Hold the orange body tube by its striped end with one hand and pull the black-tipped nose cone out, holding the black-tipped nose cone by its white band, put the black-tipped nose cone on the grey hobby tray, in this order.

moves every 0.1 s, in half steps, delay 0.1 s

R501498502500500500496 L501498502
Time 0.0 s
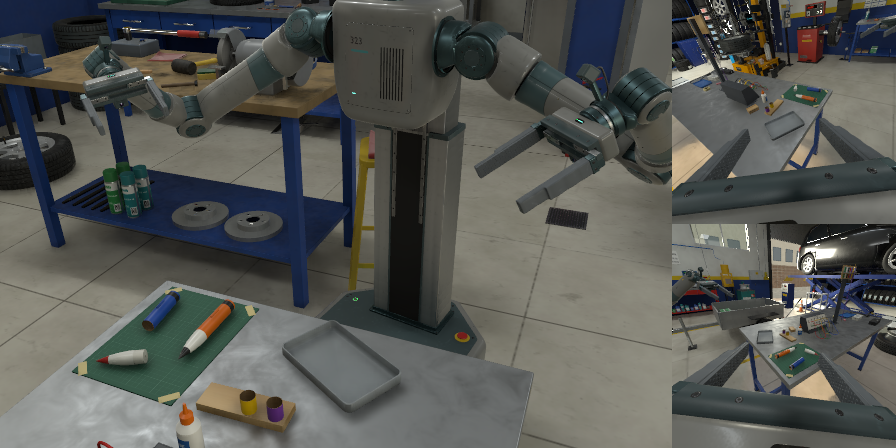C528 R392601557550526417413513452128e393636671 L566604469415548476473500596128e664619541

R508504493503502501500
R518514481507508502491
R536530459514514503500
R554544438519522506491
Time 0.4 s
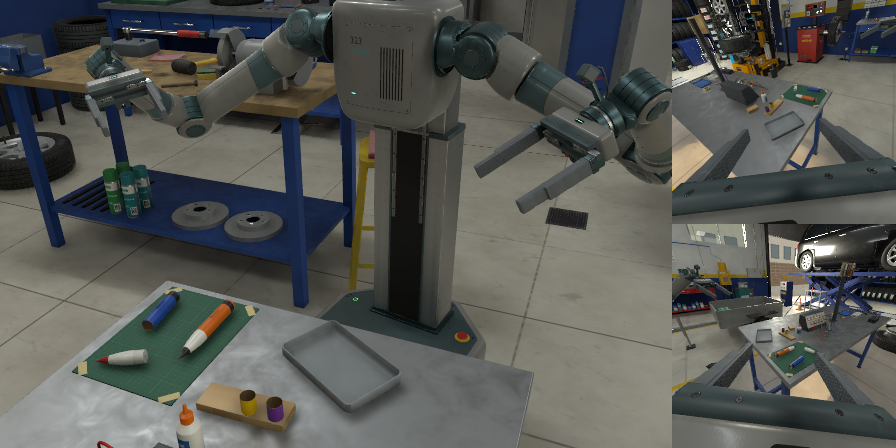C528 R394603555548529417412514454115e393636670 L566604469415548476473500596128e664619541

R566554423524526506500e500504466
R574558416526528508490e500506447
R575560413528530507500e502508425
R577562413528530507490e506510406
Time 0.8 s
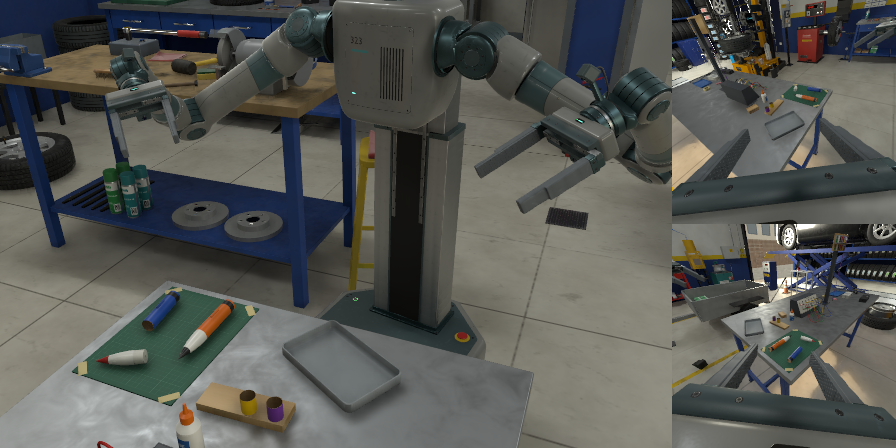C528 R405612542534542416406516470096e393636666 L566604469415548476473500596128e664619541

R577562413528532507500e515512388
R577562413528532507491e526514372
R576560415528532507500e535514362
R576560417528530507490e545512354
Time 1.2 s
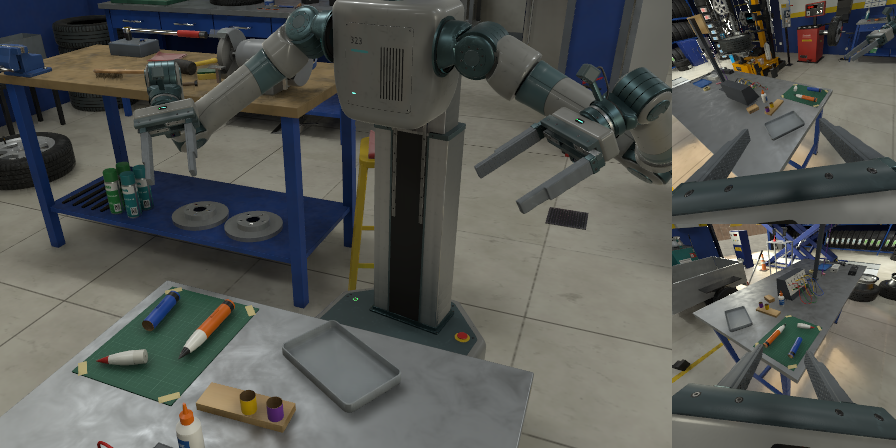C528 R418624526517557420402515490077e395638648 L566604469415548476473500596128e664619541

R576560417528530507500e554508350
R576560417528530507491e565502351
R575562420528530507500e575498356
R573564420528530507492e566480365
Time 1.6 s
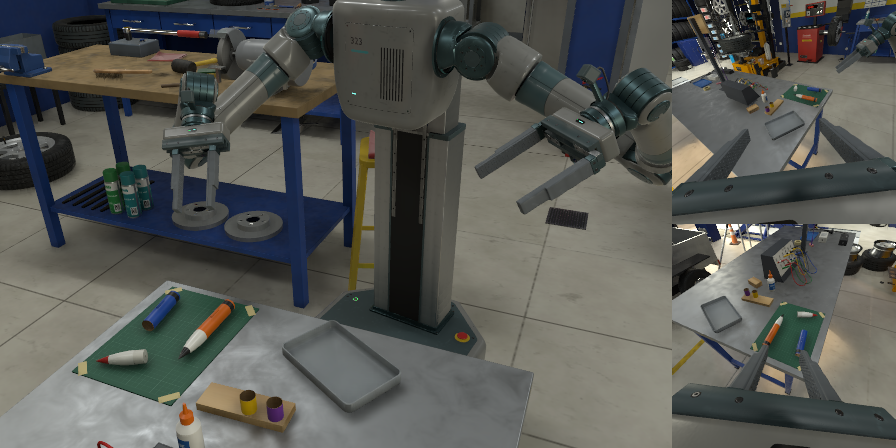C528 R431634512501571429401512510058e404640624 L566604469415548476473500596128e664619541

R572570423528528507500e546456381
R566578425526528508496e529436394
R554588433522524507500e527442411
R542596444518520504500e528456430
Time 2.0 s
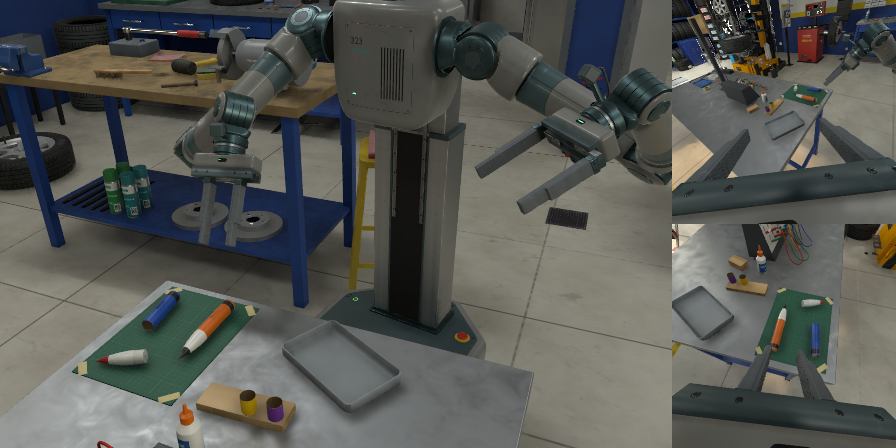C528 R444647498487581443404504528046e413634602 L566604469415548476473500596128e664619541

R526588461511512502500e527480456
R513570476506506500500
R505546490502502499500
R499524498
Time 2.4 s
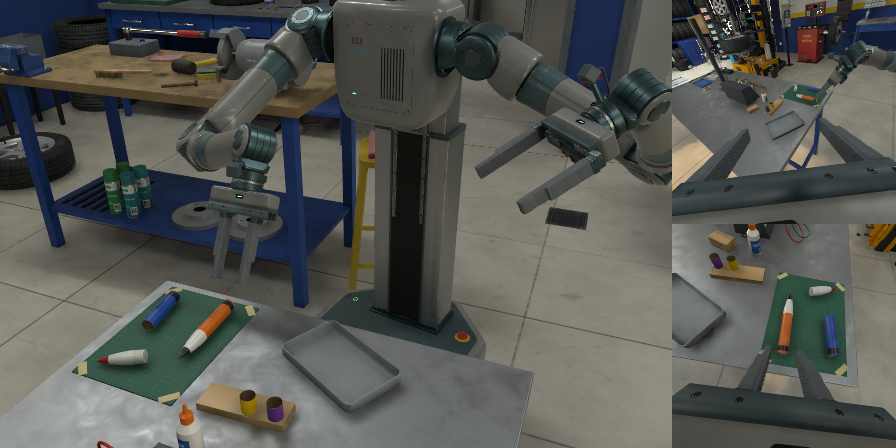C528 R448662490481585450407500536046e418629593 L566604469415548476473499596128e664619541

hold
R499502503
R499500503500500500500
hold
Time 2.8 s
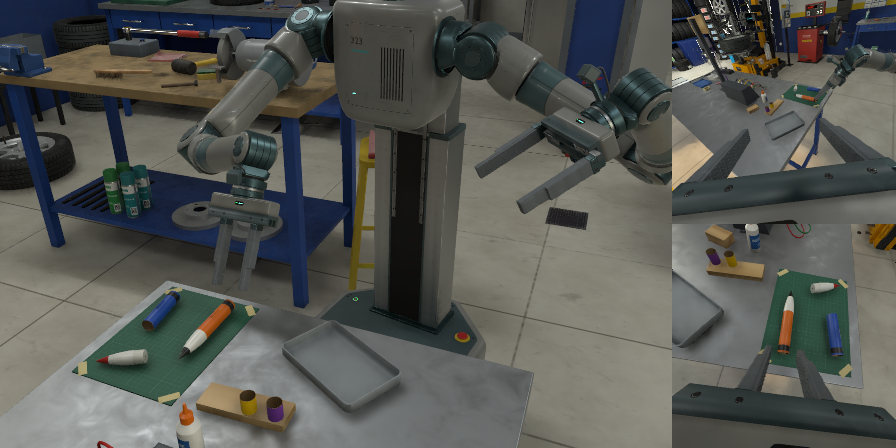C528 R448664490481585450407500536046e418630593 L566604469415548476473500596128e664619542

hold
R501496502
hold
hold
R499494504
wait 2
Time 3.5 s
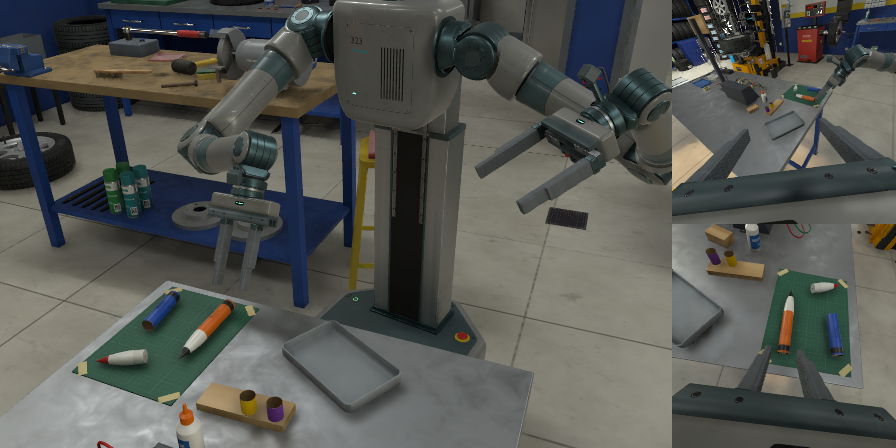C528 R448664490481585450407500536046e418630593 L566604469415548476473499596128e664619541

hold
hold
R496510495500500500497
R493522488
R491536480
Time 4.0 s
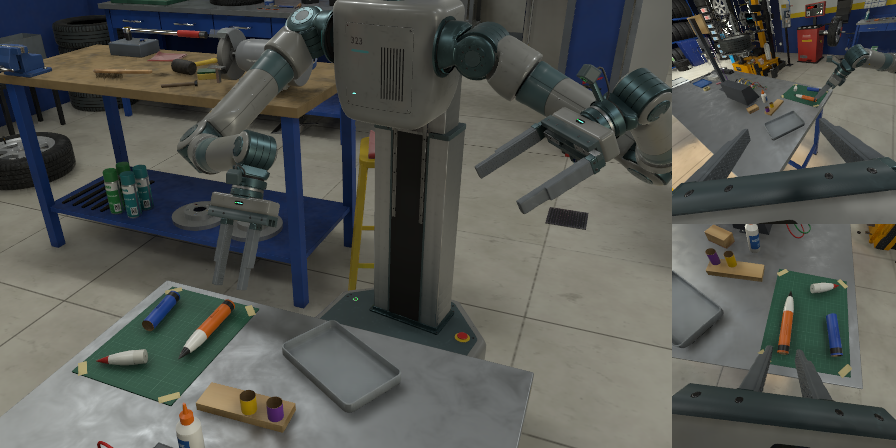C528 R448664490481585451407500536043e418630593 L566604469415548476473500596128e664619541

R489540476500500500497
R490538478
R492532484
R495520491
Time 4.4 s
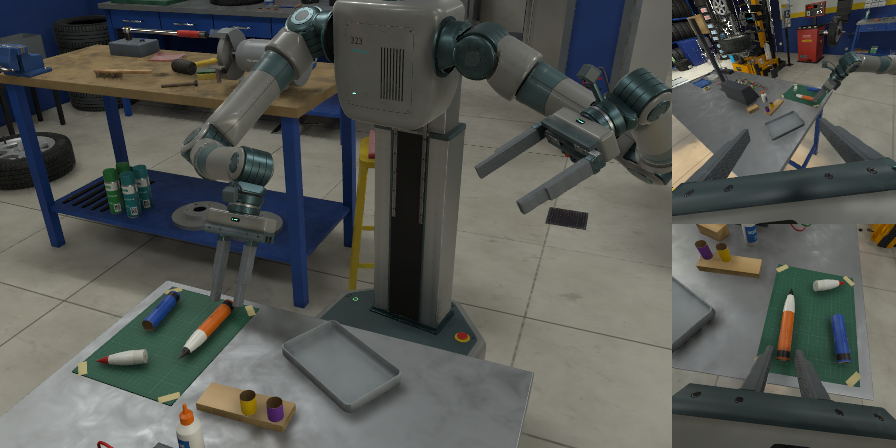C528 R446671486481585451407500536040e420631593 L566604469415548476473499596128e664619541

hold
hold
R501498502499500498497
hold
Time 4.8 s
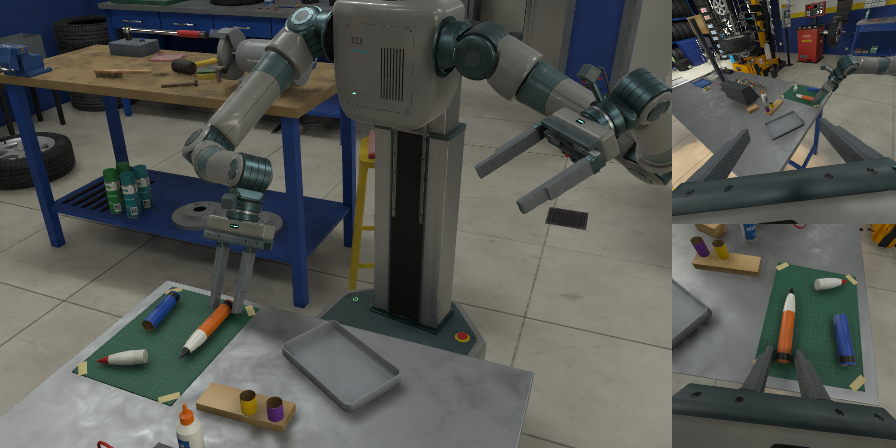C528 R446673485481585451407500536040e421632592 L566604469415548476473500596128e664619541

R499498503500500500497
R499498503500500500497
R499498503500500500497
R499496503500500500497
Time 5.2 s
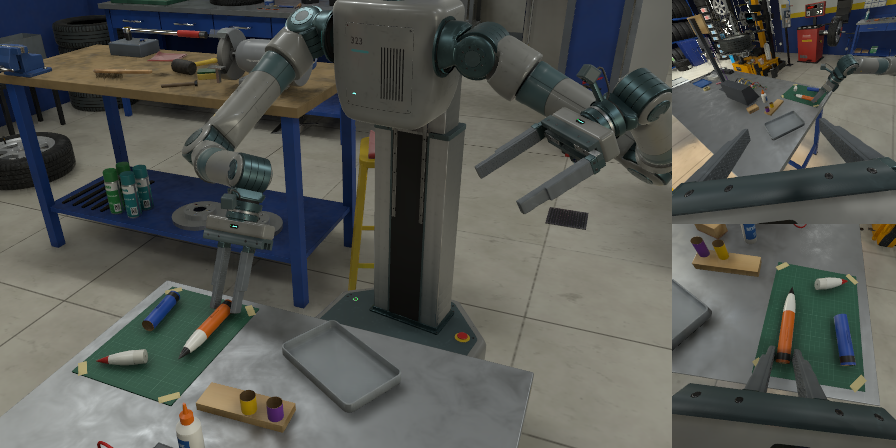C528 R446673485481585451407500536032e421632592 L566604469415548476473499596128e664619542

R499498503500500500497
R501498502500500500497
R501498502500500500497
R501498502500500500497
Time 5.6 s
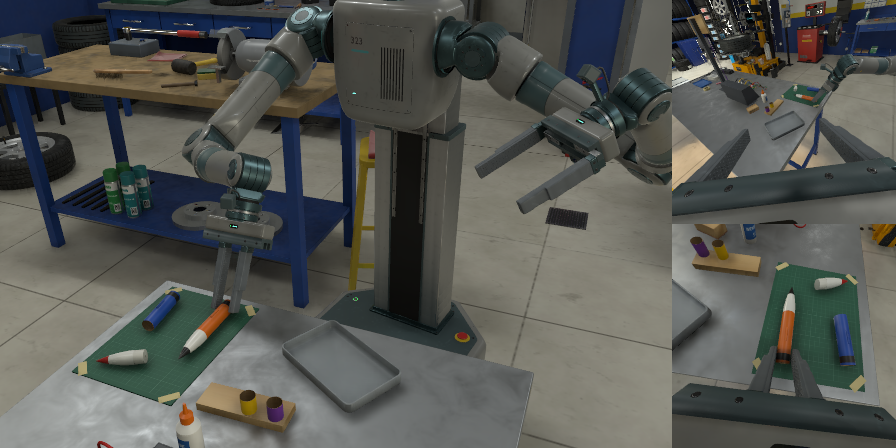C528 R446673484481585451407500536026e421632592 L566604469415548476473499596128e664619541

R499498503498500501497
R499498503498500501497
hold
hold
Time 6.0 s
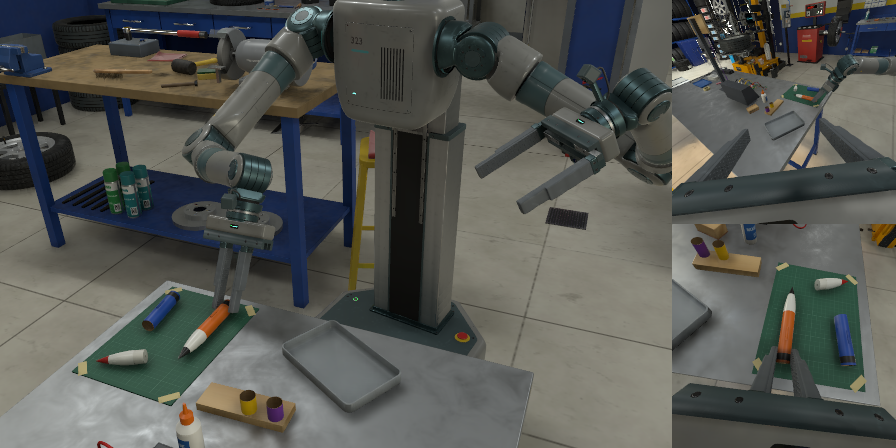C528 R446673484481585451407500536024e421632593 L566604469415548476473499596128e664619541

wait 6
R499480503500496500500 L482504504497504497497
R499462503500492500500 L462512505495510493489
R498450501499480503500 L430522506491516486500
R500456500498470505500 L410528505488522483492
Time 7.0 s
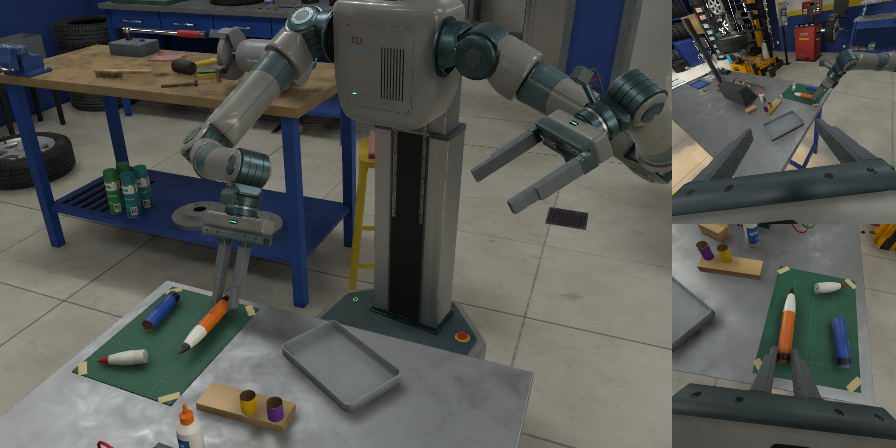C528 R446670485482585450406500534024e420631592 L562605469416549478476502597117e664618540

R500466500498464507500 L405530507486522484500
R500476500498466507500 L413530506486522484500
R500480500498466507500 L419530506488520485491e454482438
R501482502498466507500 L418530504488522485500e420534431
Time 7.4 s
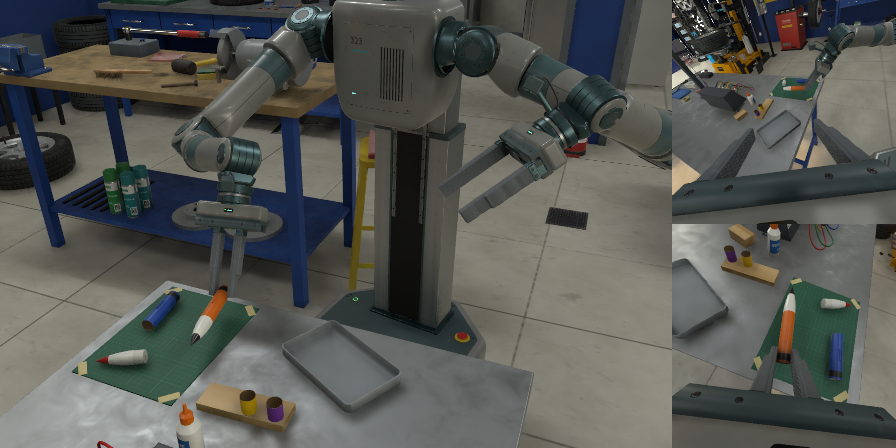C528 R445664484489584446401496515024e415627594 L547611469419556485490511599100e662606531

R501482502496464508500 L408532506488522483492e394564426
R500482500496460508500 L396534506485524482500
R501482502496456508500 L387536505484526478492
R499482503496454508500 L383538506484528478500
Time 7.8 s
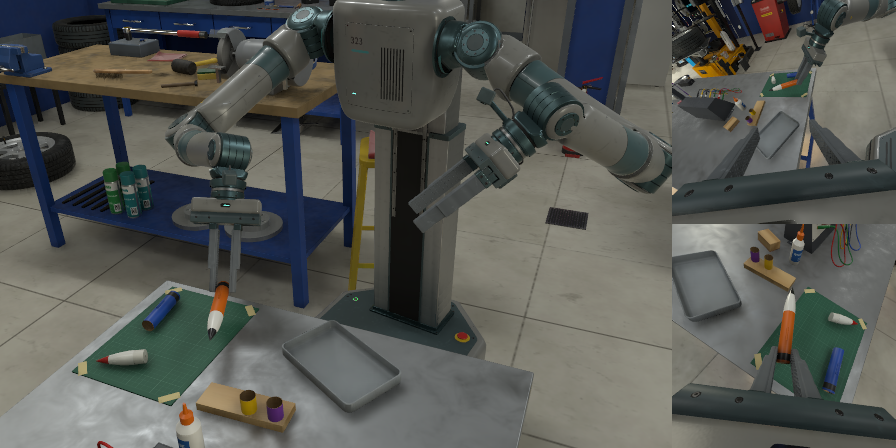C528 R446662484497582444401491492024e411624596 L531617469423563492504518598084e647613519

R501484502496454508500 L382538504484530478491
R501486502496454508500 L383540506482530479500
R501484502497454510500 L384540504482530479492
R501484504497454510500 L384540504482528479500
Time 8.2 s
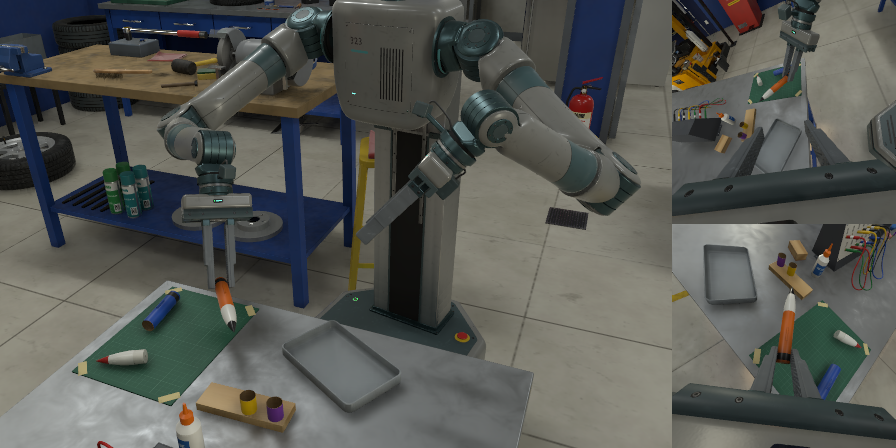C528 R446660484508582443407486466024e406620599 L511624469431572498525526593067e625617507

R499486504497454510500 L384542504484528478493
R501486504496454508500 L384544504484526478500
R499488504497454510500 L387548505484526478496
R502488506497454510500 L393554505485522482500
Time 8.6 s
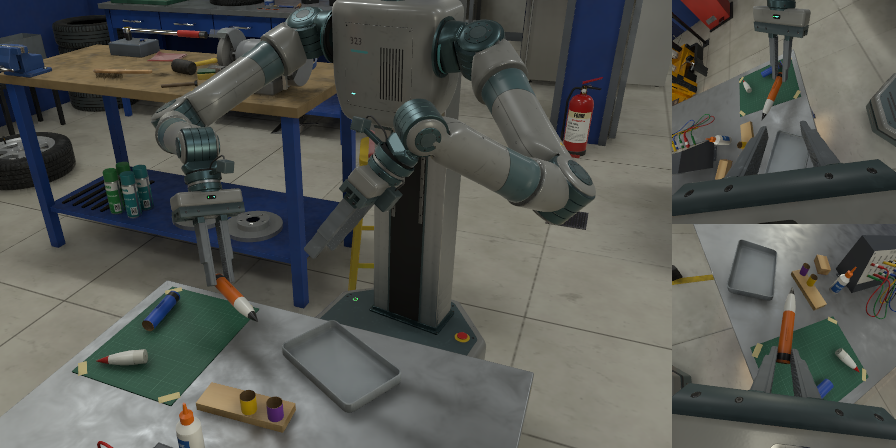C528 R446657484519581445421480443024e403616600 L491632469441581502544530585056e602618499

R500488506497456510500 L403558503488518485500
R502490506498462507500 L425556504490512491500
R499492504499472504500 L448544504494508494500
R501494504499482503500 L471530502
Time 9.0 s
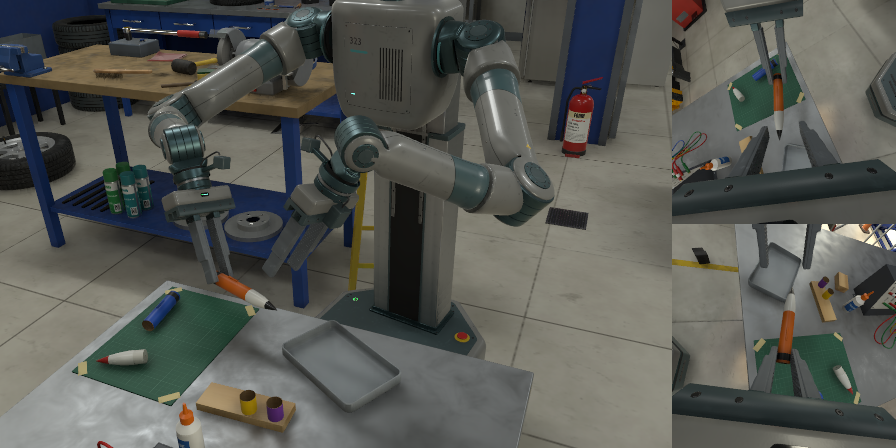C528 R446656484528582450438475425024e402613599 L475642470449586503555530578056e583617497

L486514503
hold
hold
L501500502
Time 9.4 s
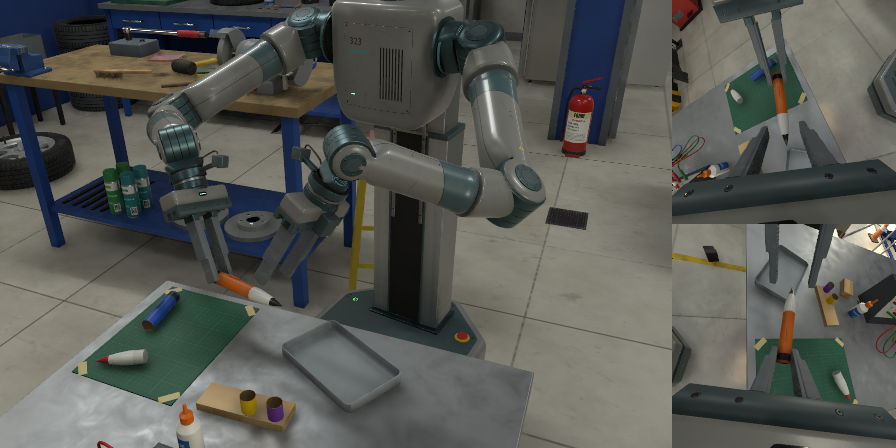C528 R446656484530582451443474422024e402612599 L472645470449586502556531577056e580618498

hold
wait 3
L501496504
R503498503 L501494504
hold
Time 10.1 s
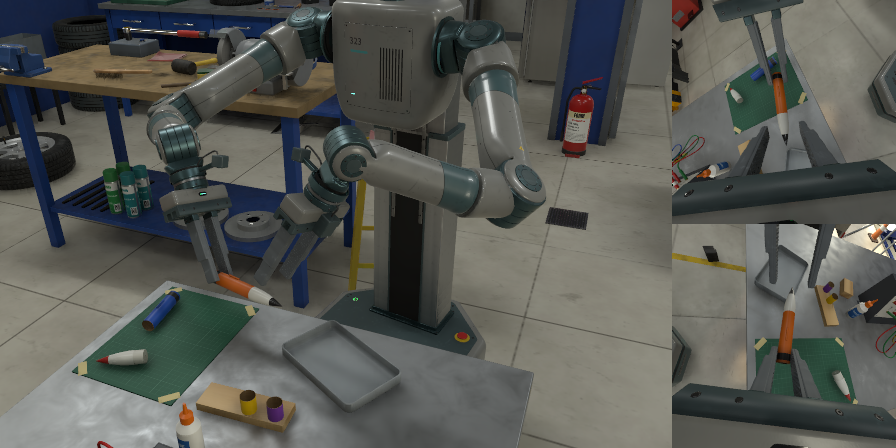C528 R446656484530582451443475422024e402612599 L472645470449586502556531577056e580618498

L501496504
R501498502
hold
hold
L492512503500500500496
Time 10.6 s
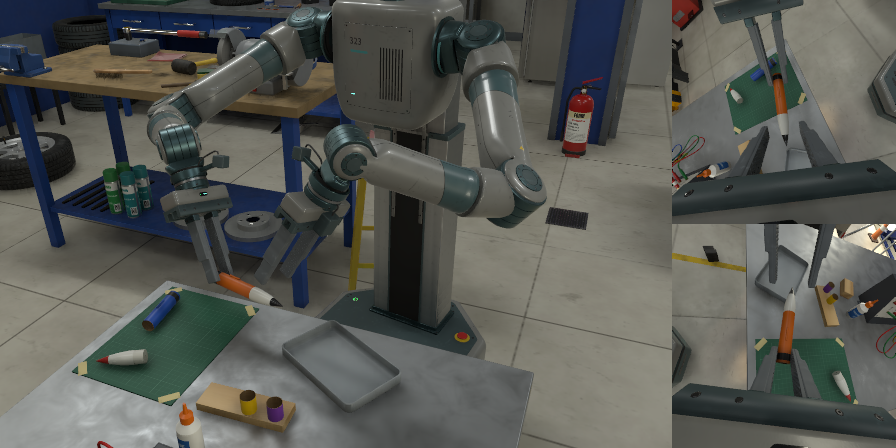C528 R446656484530582451443475422024e402612599 L472645470449586502556531577056e580618498

L484526502500500500491e480518509
L475542503
L474546503500500500497
L475544503497500499500
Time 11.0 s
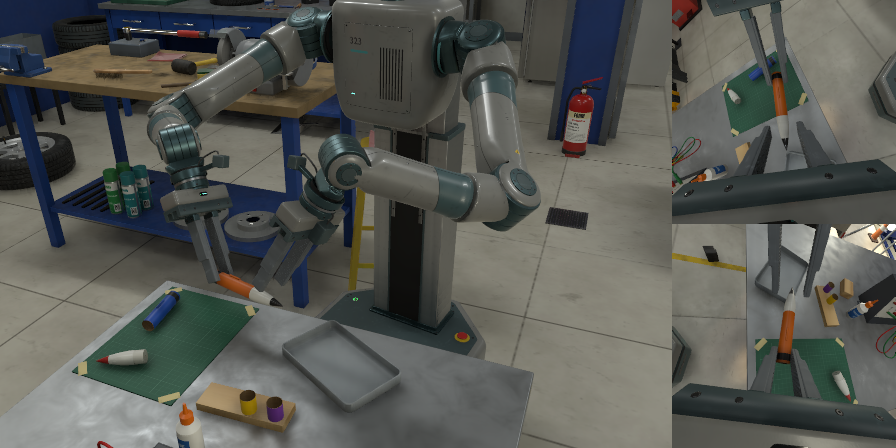C528 R446656484530582451443475422024e402612599 L470650470449586503556531577044e578621499

L480536503
L486522503
hold
hold
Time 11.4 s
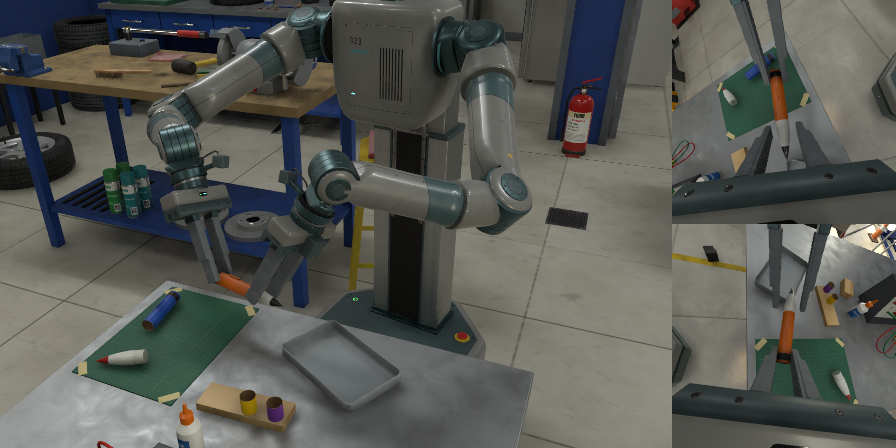C528 R446656484530582451443475422024e402612599 L466656470450587502556531577044e575623500

L501498502500500500460
L501498502500500500460
L501498502500500500460
L501498504500500500490
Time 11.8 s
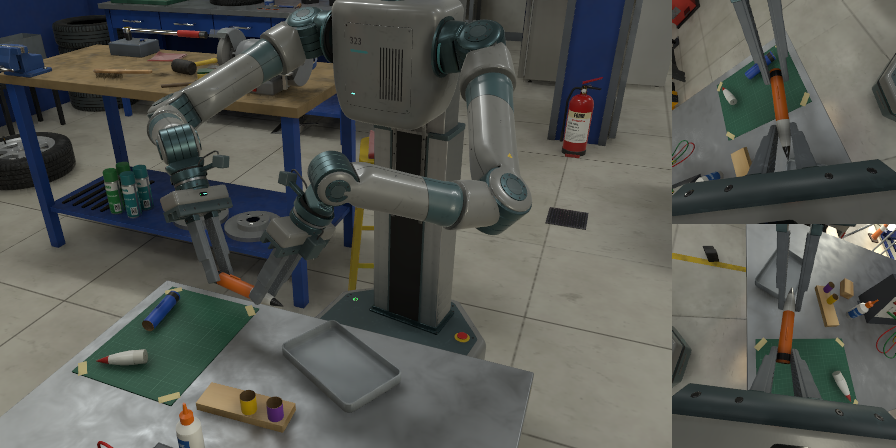C528 R446656484530582451443475422025e402612599 L466656470450587502556531577023e575623500

L501498504500500500490
L501498504500500500490
hold
L501498502
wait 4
L504498501
L508498497
L509498497
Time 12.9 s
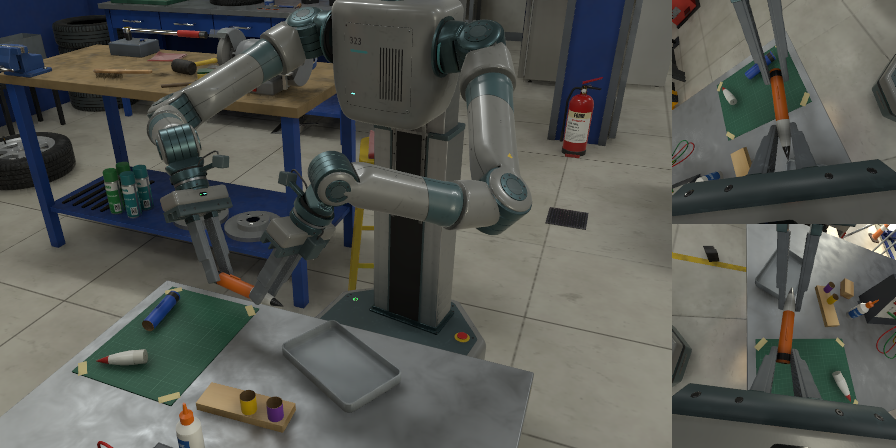C528 R446656484530582451443475422024e402612598 L466656470450586502556531577023e575623500

R499498503501500502500 L512498493497500499500
L512498493
L512498493
L512498493
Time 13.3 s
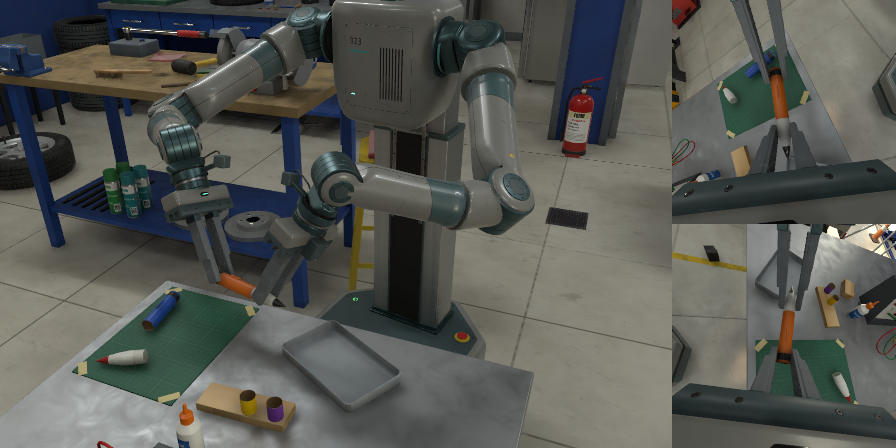C528 R447656484530582452443475422024e403612598 L467656469450586502556531577023e576623500

L512498493
L512498493
L511498494
L511498494
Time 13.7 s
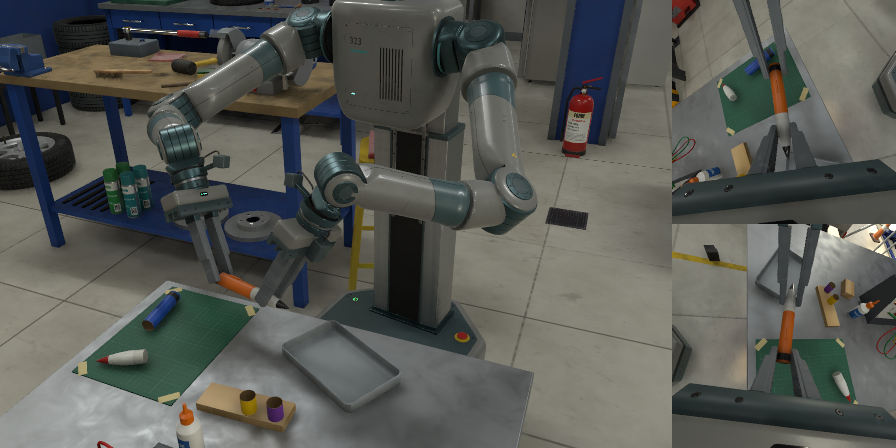C528 R446656484530582452443475422024e403612598 L469656468450587501556531577023e577623500

L509496497
L509496497
L509496497
L509498495
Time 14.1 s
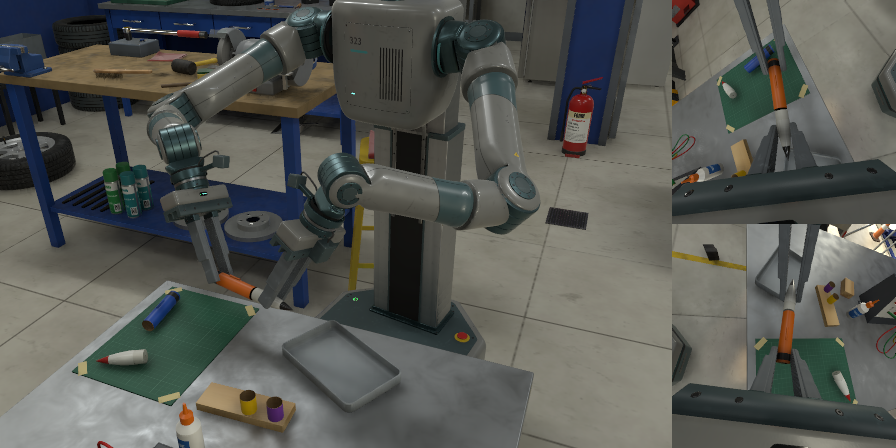C528 R446656484530582452443474422024e402612598 L471656467450587501556531576023e578623500

L509498495
L511498494
L511498496
L509498497
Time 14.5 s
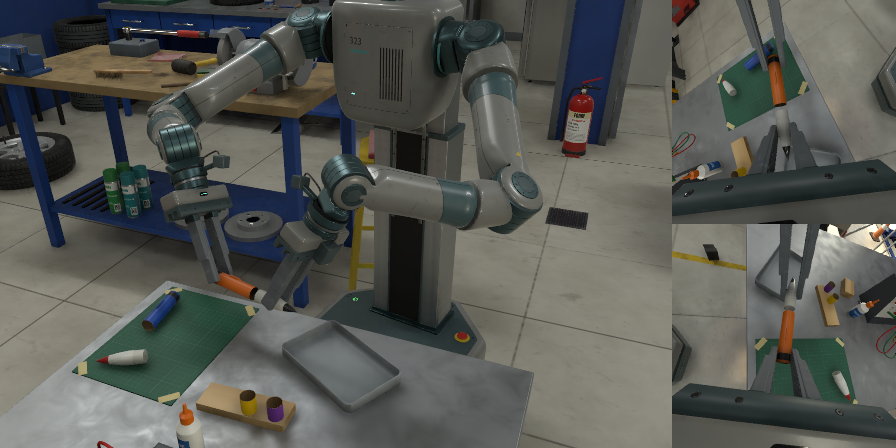C528 R446656484530582452443474422024e402612598 L472656465450587501556531576023e580622500

hold
hold
hold
R501500502499508498500 L504498501502498499500
R501500502501516496500 L509500497504494499500
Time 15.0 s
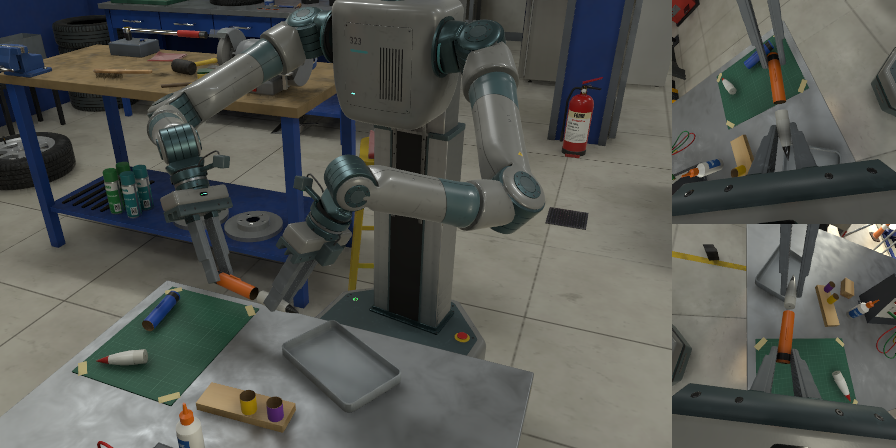C528 R446656484530582452443474422024e402612598 L473656465450587501556531576023e580622499

R501504502500526494500 L514502493506492498500
R500506500502534493500 L520504491506488498500
R500508500502540493500 L525506487507486495500
R500508500501544491500 L531508485509484495500
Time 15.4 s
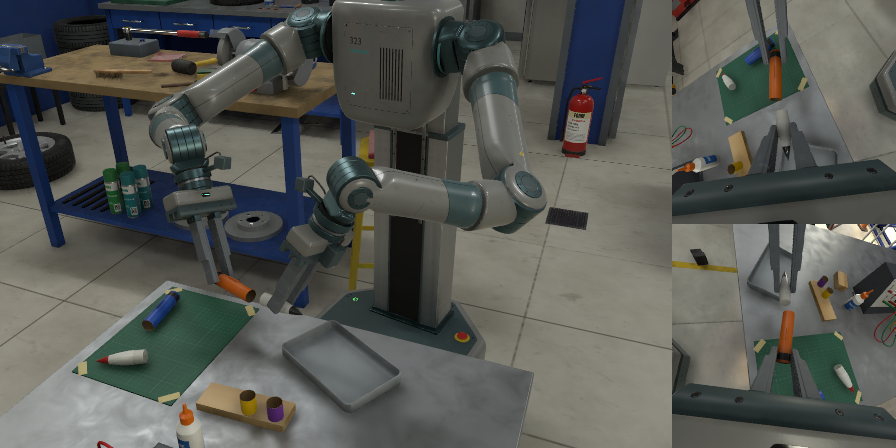C528 R446657484526582448433477430024e402614599 L475657464451587502554529579023e581622499

R503508501501546491500 L536508481511482494500
R500508500501546491500 L537510480511480496500
R501508502503546490500 L537510480511480496500
R500510500503546490500 L537510480511480494500
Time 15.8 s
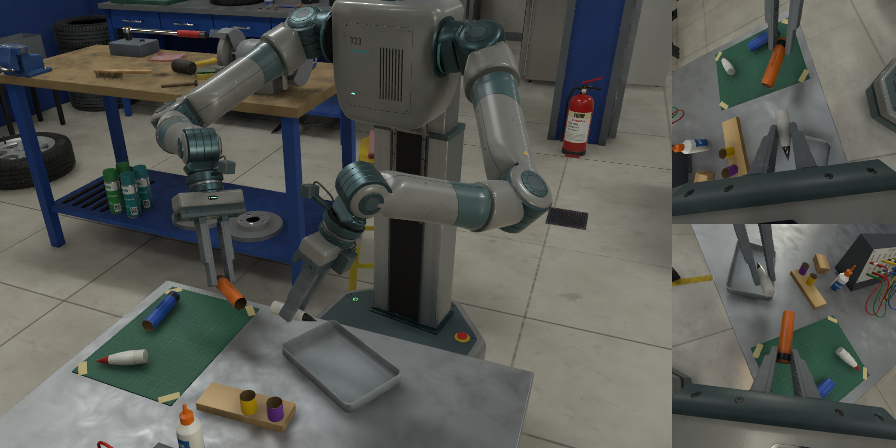C528 R446658484516581444416481450024e404617600 L481659460453588502546522586023e584622499

R501508502503546490500 L537510480511480494500
R501508502501546491500 L537510480511478494500e503504501
R499508503501546491500 L536510481511478494500
R499510504501546491500 L536510481511478494500
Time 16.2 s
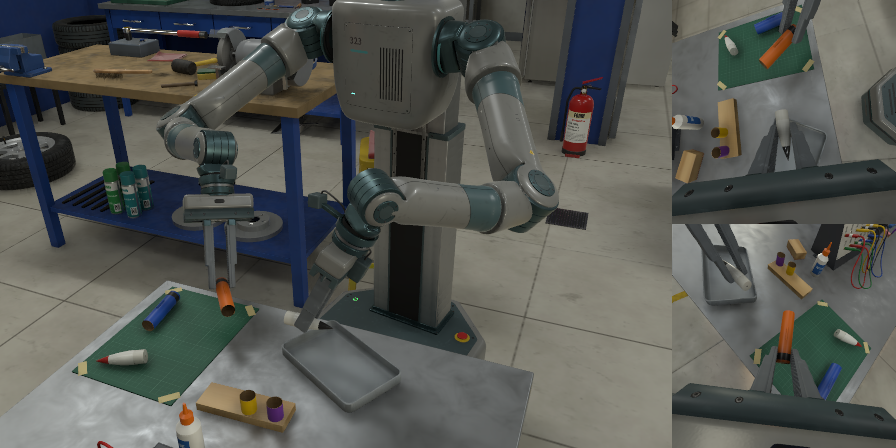C528 R446660484505582443404487474024e407620598 L487661456456590502535515592023e587622499

R499508503501546491500 L536510481511480494500
R498510505501546491500 L537510480511480496500
R501510504501544491500 L534508481511482496500
R499510504503544490500 L532508484509482495500
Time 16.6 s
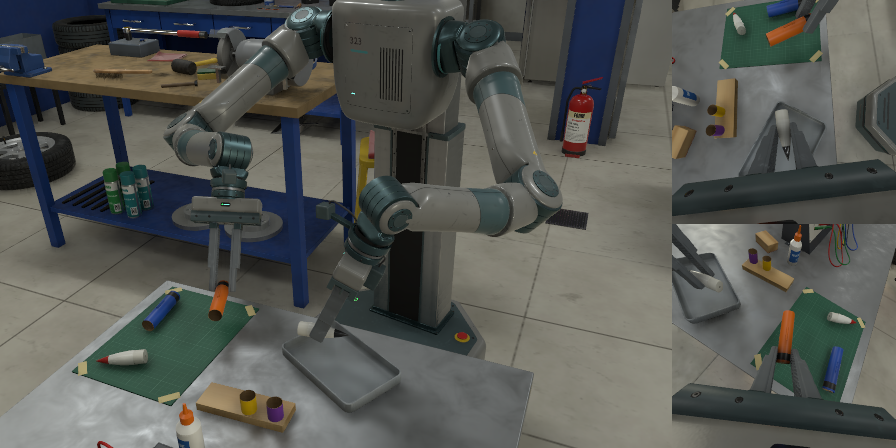C528 R446662484494582444400493501024e411624596 L493663453458591503524508597023e588622499

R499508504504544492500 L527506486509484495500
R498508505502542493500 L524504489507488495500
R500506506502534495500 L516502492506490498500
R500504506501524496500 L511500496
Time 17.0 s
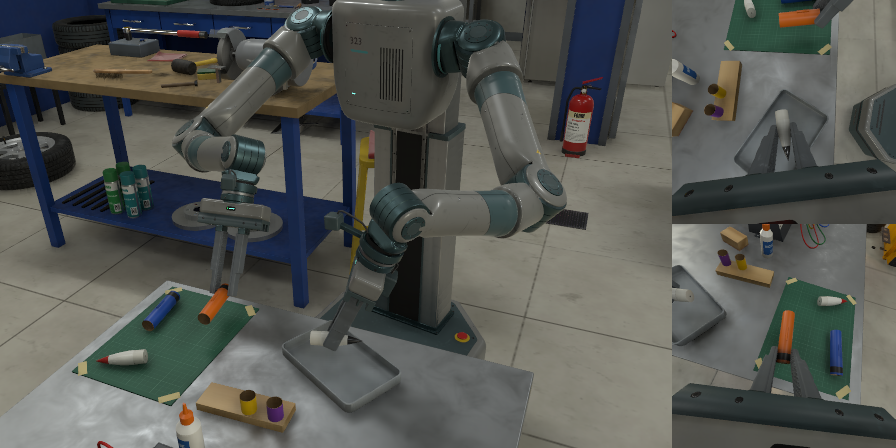C528 R446664484484584448404498526024e417627592 L499665450460592505514501599023e590621499

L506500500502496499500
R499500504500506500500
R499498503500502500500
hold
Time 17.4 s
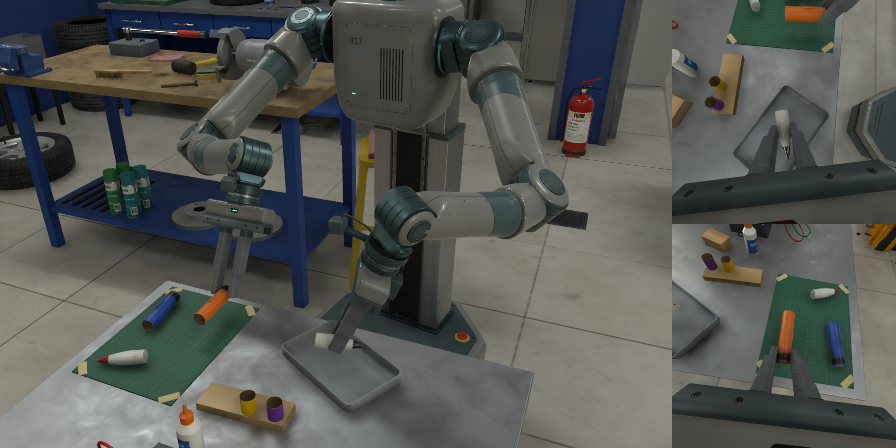C528 R446665485480584450407500537024e419628591 L500665449460592505511500599023e591621499

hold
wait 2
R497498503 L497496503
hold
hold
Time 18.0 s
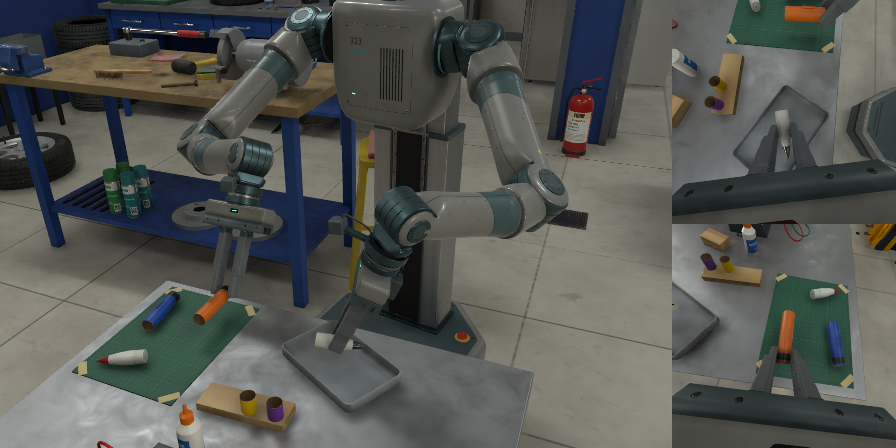C528 R446665485480584450407500537024e419628591 L500665449461592505511499599023e590621499

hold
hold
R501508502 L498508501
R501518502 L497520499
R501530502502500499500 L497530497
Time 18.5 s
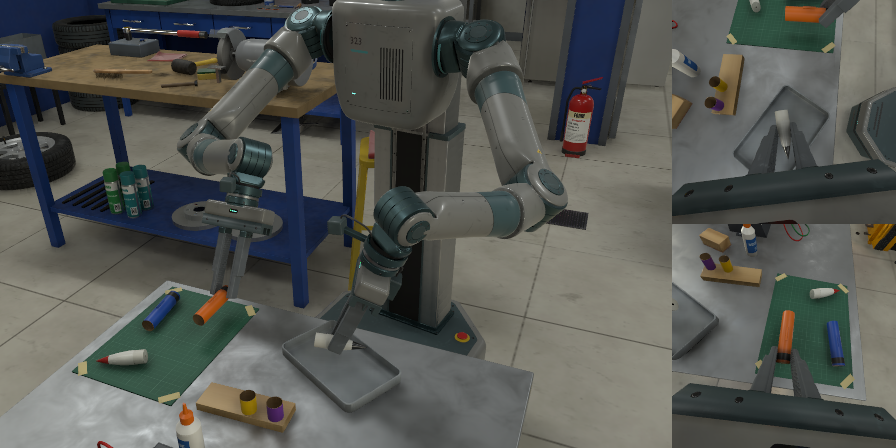C528 R446666485480584450407500537024e419628591 L500666449461592505512499599023e590621499

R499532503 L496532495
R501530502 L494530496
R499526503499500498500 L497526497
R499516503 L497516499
